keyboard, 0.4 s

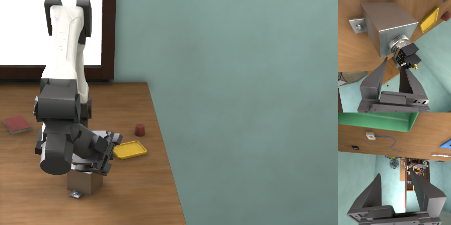R -807 618 1033, 20 61 -76, 90 20 40, 75. L -93 683 1040, 66 68 32, 28 -61 74, 36. Camera 758, 3 46 89, 100 -7 0

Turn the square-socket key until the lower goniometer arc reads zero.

L> d2 r5 w6 i2 l1 x30
